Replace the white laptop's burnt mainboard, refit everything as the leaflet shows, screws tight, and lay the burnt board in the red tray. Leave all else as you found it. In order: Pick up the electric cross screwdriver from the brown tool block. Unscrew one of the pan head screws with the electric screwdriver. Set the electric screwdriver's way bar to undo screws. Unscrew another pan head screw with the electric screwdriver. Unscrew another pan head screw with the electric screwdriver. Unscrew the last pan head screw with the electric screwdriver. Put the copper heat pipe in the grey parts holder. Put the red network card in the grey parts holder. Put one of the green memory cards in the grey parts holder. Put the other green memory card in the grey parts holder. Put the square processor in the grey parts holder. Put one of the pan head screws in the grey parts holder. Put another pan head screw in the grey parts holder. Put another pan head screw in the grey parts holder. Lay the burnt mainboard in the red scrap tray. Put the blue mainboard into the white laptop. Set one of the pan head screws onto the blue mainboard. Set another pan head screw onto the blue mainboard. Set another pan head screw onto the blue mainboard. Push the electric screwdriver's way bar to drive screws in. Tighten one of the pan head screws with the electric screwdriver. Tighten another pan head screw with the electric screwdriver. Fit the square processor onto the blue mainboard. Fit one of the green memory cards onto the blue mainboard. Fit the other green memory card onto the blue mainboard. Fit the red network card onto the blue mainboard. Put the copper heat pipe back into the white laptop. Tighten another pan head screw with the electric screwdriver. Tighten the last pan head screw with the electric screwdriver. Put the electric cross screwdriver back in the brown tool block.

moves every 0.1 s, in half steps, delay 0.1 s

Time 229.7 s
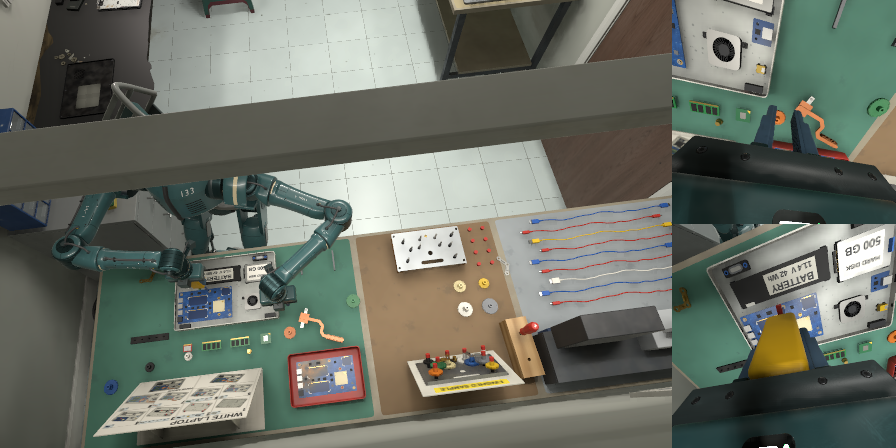C567 R366845343500600500600500505042e291789350 L439854328500600500599500512022e487804386

R499494502
R501492503
R501492503
hold
hold
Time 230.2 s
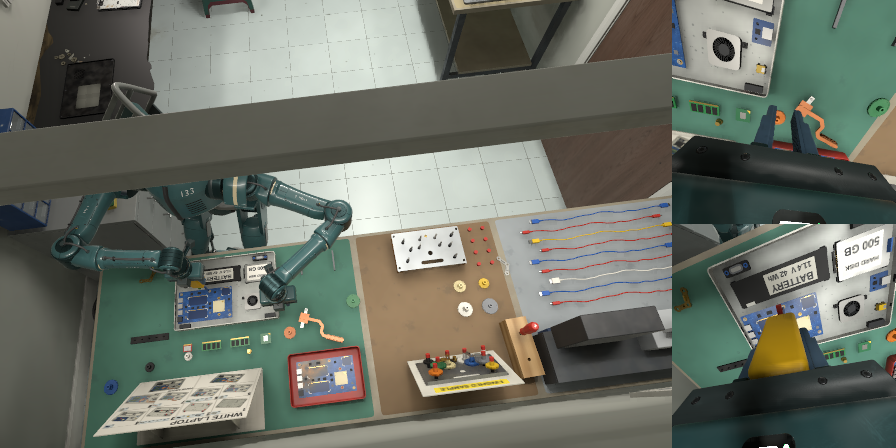C567 R366844343500600499600500505042e291788351 L439854328500600500599500512022e487804386

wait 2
R500502500
R500506500
R500510500
R499512502
hold
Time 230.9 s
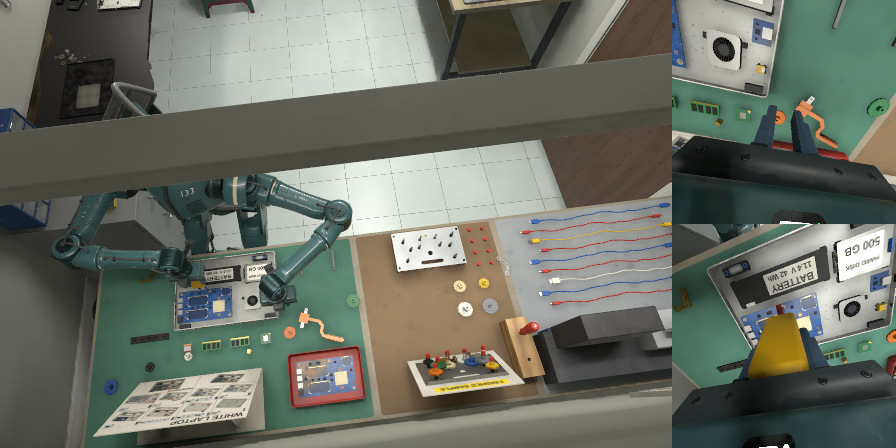C567 R366845343500600499600500505042e291789350 L439854328500600500599500512022e487804386

hold
R500506500
hold
hold
hold
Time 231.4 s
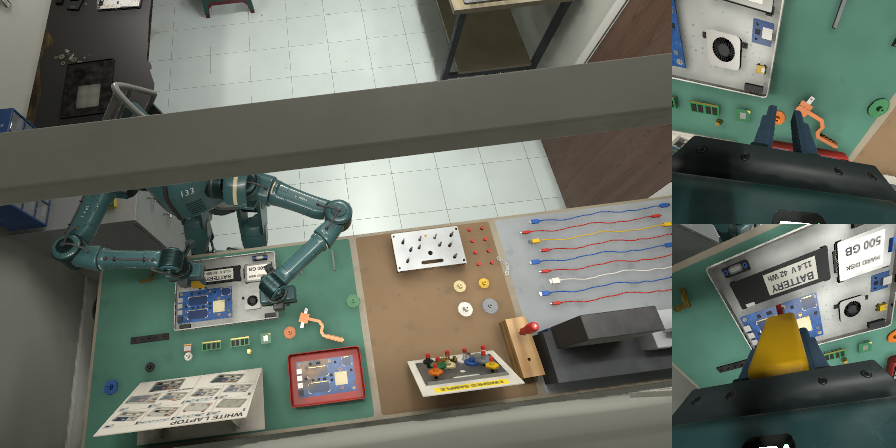C567 R366845343500600499600500505042e291789350 L439854328500600500599500512022e487804386

hold
R499508502
hold
hold
hold
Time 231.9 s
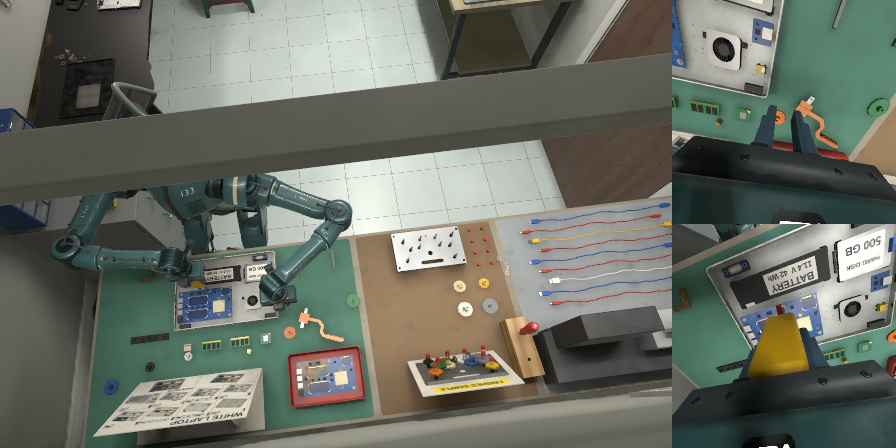C567 R366845343500600499600500505042e291789350 L439854328500600500599500512022e487804386

hold
hold
hold
hold
hold
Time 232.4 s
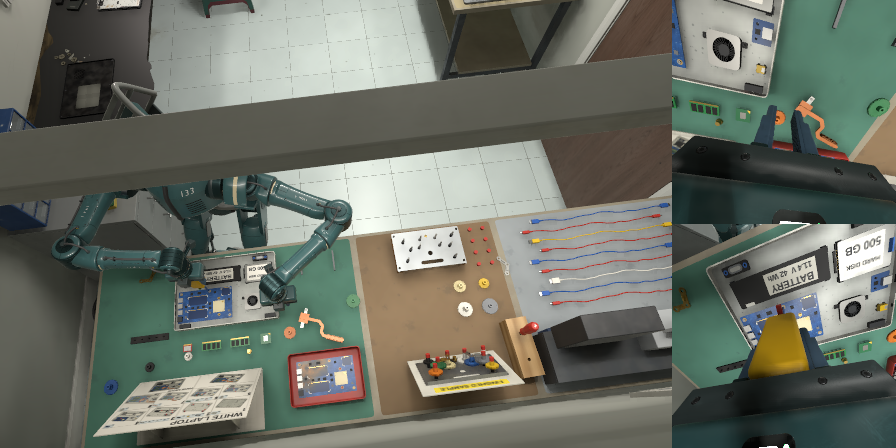C567 R366845343500600499600500505042e291789350 L439854328500600500599500512022e487804386

hold
hold
hold
hold
hold
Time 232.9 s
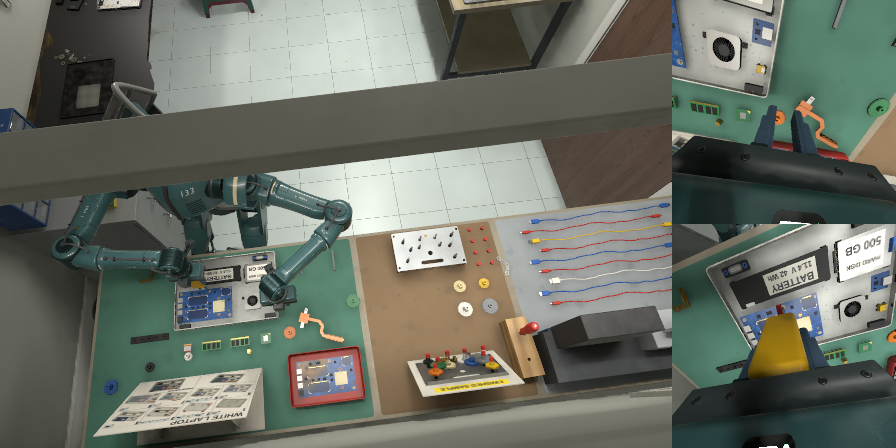C567 R366845343500600499600500505042e291789350 L439854328500600500599500512022e487804386

hold
hold
hold
R500510500
R500514500
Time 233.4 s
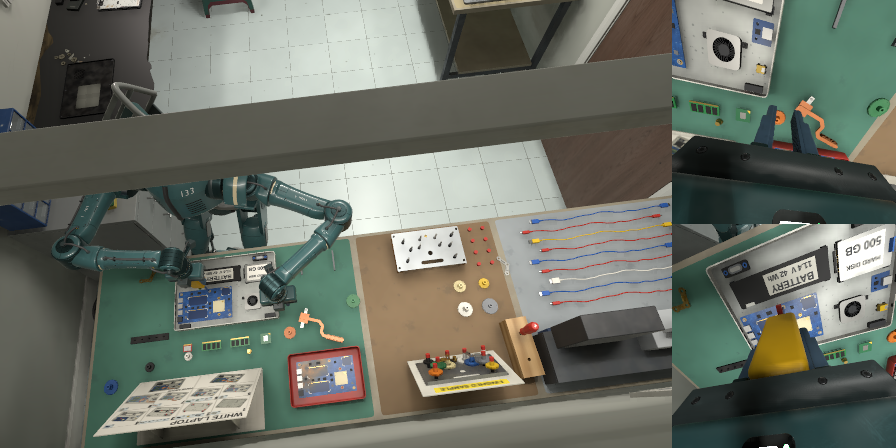C567 R366845343500600499600500505042e291789350 L439854328500600500599500512022e487804386

hold
R499516502
hold
hold
hold
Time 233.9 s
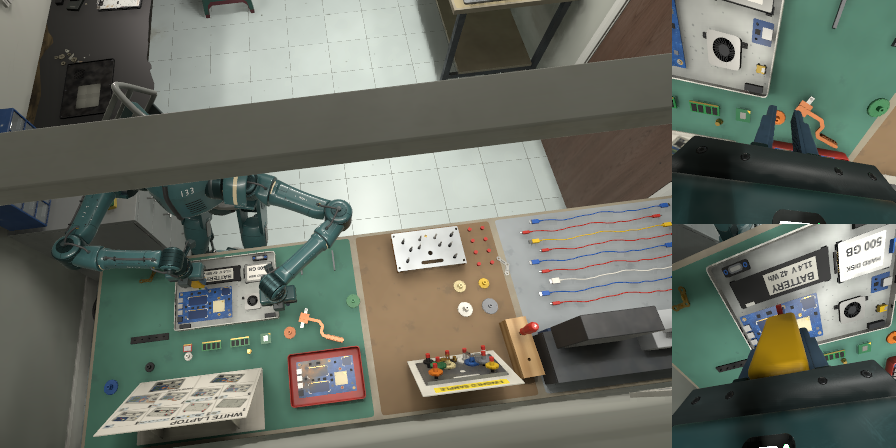C567 R366845343500600499600500506042e291789350 L439854328500600500599500512022e487804386

hold
hold
hold
hold
hold
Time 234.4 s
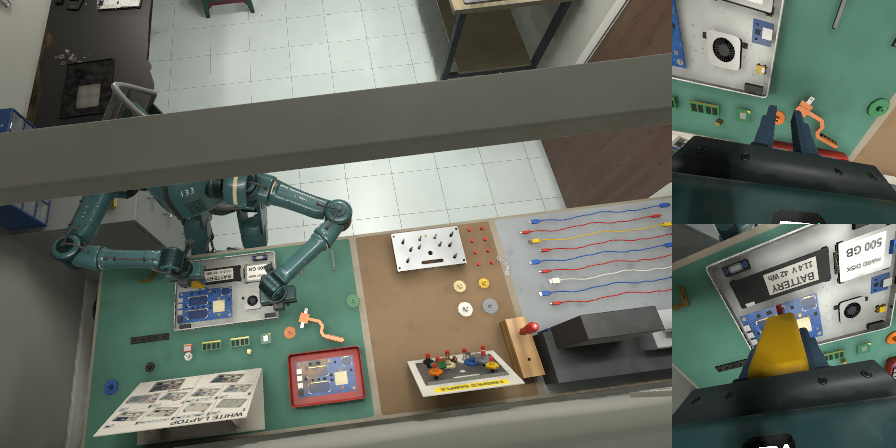C567 R366845343500600499600500506042e291789350 L439854328500600500599500512022e487804386

R500518500
hold
R500516500
hold
hold
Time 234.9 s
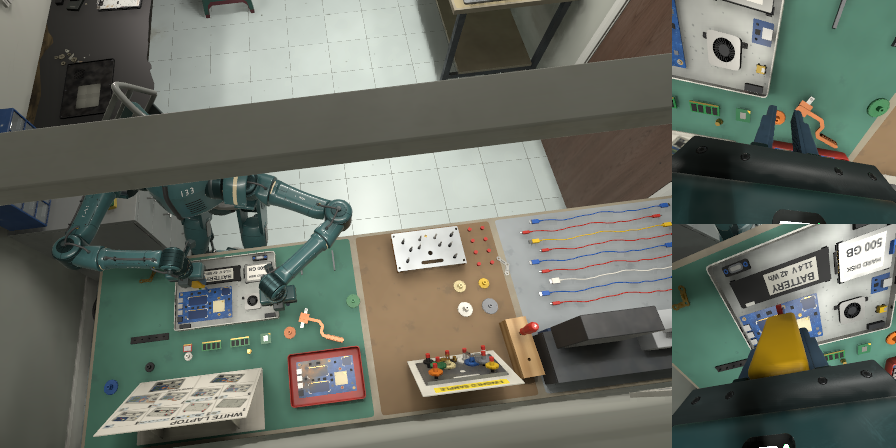C567 R366845343500600499600500507042e292789350 L439854328500600500599500512022e487804386

hold
hold
hold
R499508502
R499500502
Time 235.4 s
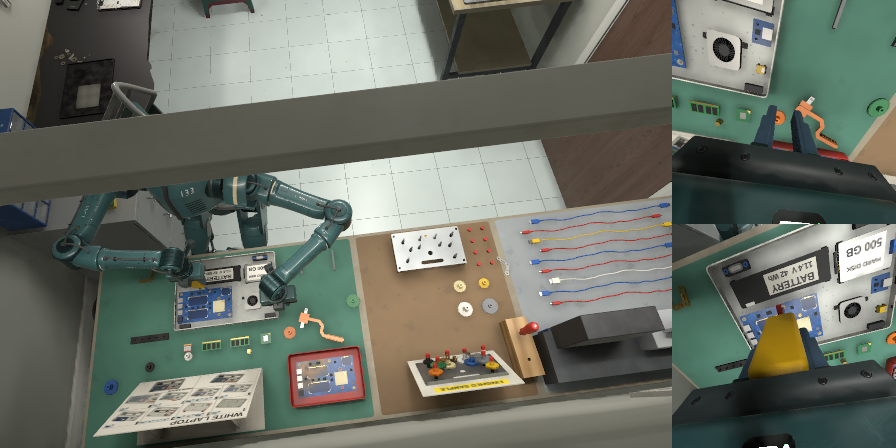C567 R366845343500600499600500506042e292789350 L439854328500600500599500512022e487804386

R499494502
R499490502
hold
R500494500
hold
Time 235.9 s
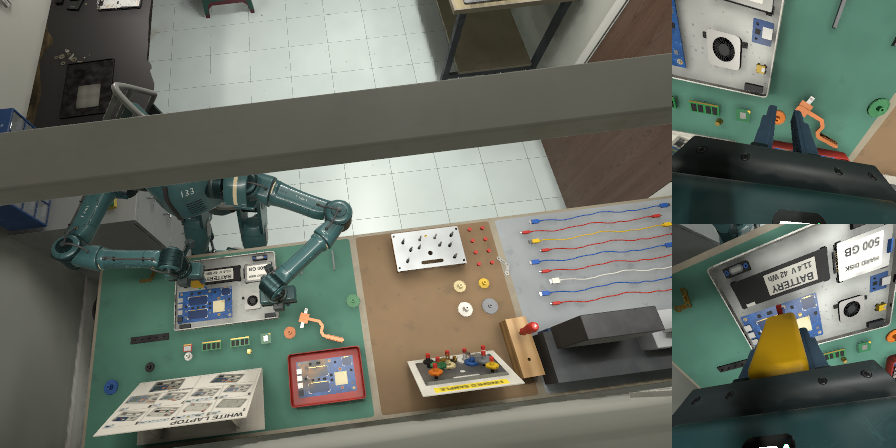C567 R366844344500600500600500505042e291788351 L439854328500600500599500512022e487804386

R500498500
hold
R500502500
R500506500
R500510500
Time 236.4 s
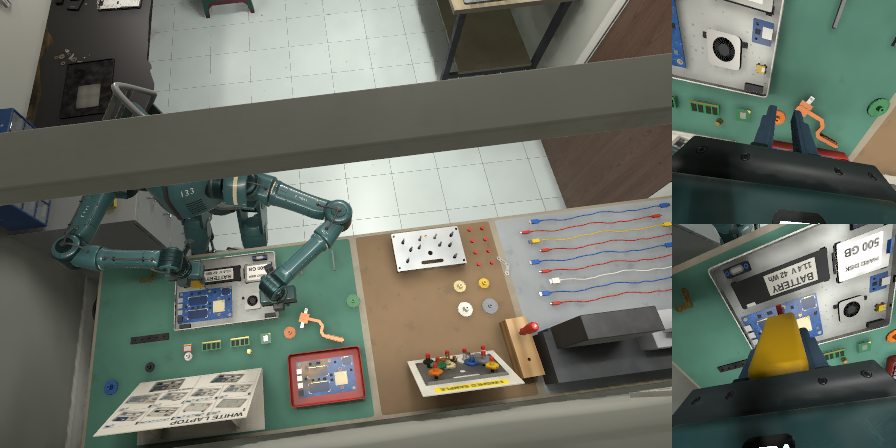C567 R366844343500600500600500505042e291789350 L439854328500600500599500512022e487804386

R500510500
R500512500
hold
hold
hold
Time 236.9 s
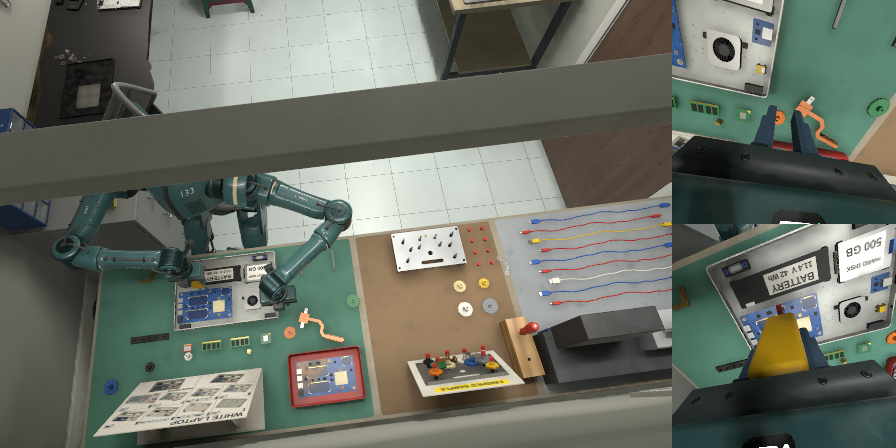C567 R366845343500600499600500506042e291789350 L439854328500600500599500512022e487804386

R499508502
R499510502
R499512502
R500514500
R500516500
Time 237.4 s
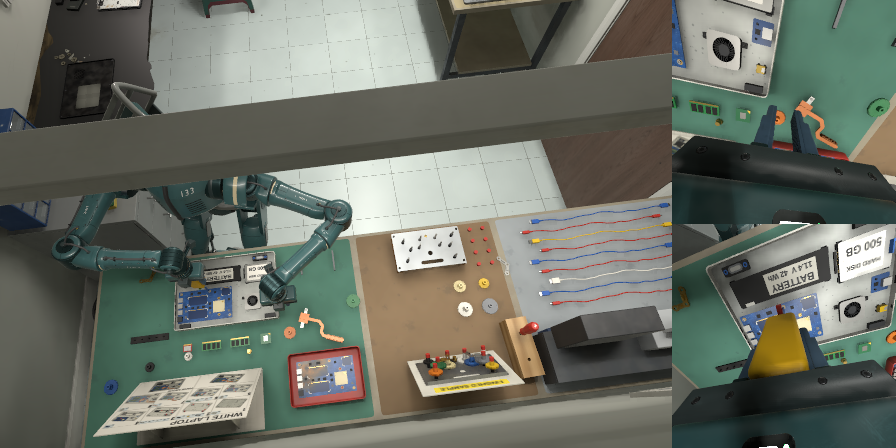C567 R366845343500600499600500506042e291789350 L439854328500600500599500512022e487804386

hold
hold
R499518502
hold
hold
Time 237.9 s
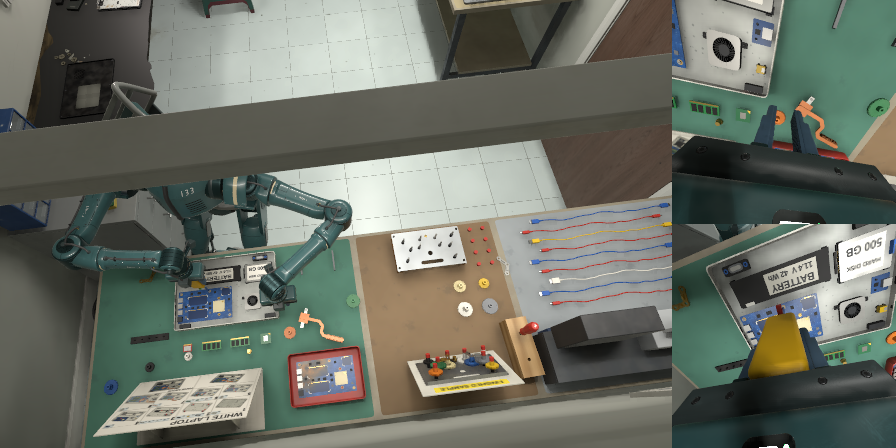C567 R366845343500600499600500506042e291789350 L439854328500600500599500512022e487804386

hold
hold
hold
R498516499
hold
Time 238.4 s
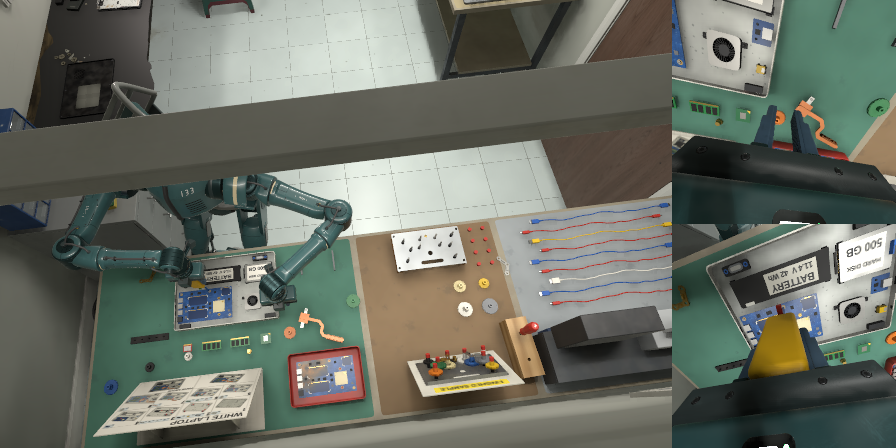C567 R366845343500600499600500507042e291789350 L439854328500600500599500512022e487804386

hold
R499516502
hold
hold
R500518500
